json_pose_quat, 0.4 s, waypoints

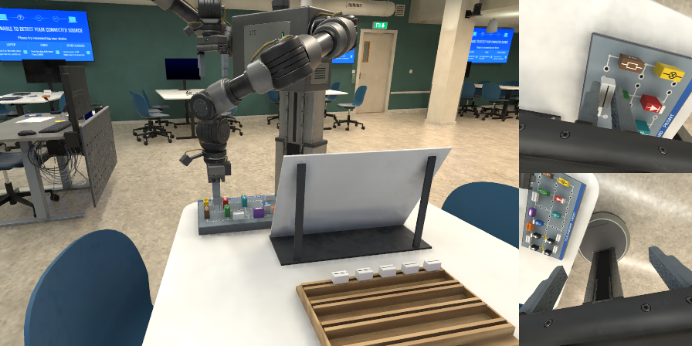R 301 -100 455, 0 0 -100, 0 -100 0, 110. L 496 119 100, 0 0 -100, -61 -79 0, 16. Base. Camera 1064 794 479, -71 -63 -32, -66 75 0
{"right": {"position": [0.301, -0.100, 0.455], "rotation": [0.000, -1.000, 0.001, 0.001], "gripper": 0.110}, "left": {"position": [0.496, 0.119, 0.100], "rotation": [0.000, 0.947, -0.321, -0.001], "gripper": 0.016}, "base": [0.000, 0.000, 0.000]}

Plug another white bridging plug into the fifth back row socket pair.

{"right": {"position": [0.301, -0.099, 0.455], "rotation": [0.000, -1.000, 0.001, 0.000]}, "left": {"position": [0.496, 0.121, 0.057], "gripper": 0.000}}
